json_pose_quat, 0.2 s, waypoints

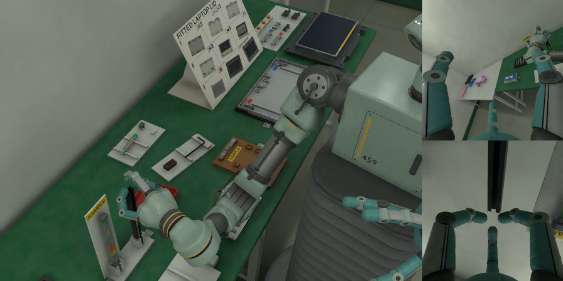R 468 -462 1015, -12 -99 -5, 88 -13 46, 22, tips 0 -19 133, 16 9 133, -16 9 132. L 431 55 1255, 61 -79 -11, -78 -56 -28, 142, tips 0 82 147, 71 -41 147, -71 -41 147. Base. Camera 894 127 1881, -54 -44 -72, -63 78 0
{"right": {"position": [0.468, -0.462, 1.015], "rotation": [0.568, 0.640, 0.336, -0.394], "gripper": 0.022, "thumb": [0.000, -0.019, 0.133], "index": [0.016, 0.009, 0.133], "middle": [-0.016, 0.009, 0.132]}, "left": {"position": [0.431, 0.055, 1.255], "rotation": [0.207, 0.615, -0.418, 0.635], "gripper": 0.142, "thumb": [0.000, 0.082, 0.147], "index": [0.071, -0.041, 0.147], "middle": [-0.071, -0.041, 0.147]}, "base": [0.000, 0.000, 0.000]}

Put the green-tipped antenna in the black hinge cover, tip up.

{"right": {"position": [0.469, -0.458, 1.020], "rotation": [0.566, 0.642, 0.335, -0.394], "gripper": 0.021, "thumb": [0.000, -0.018, 0.133]}, "left": {"position": [0.431, 0.055, 1.254]}}
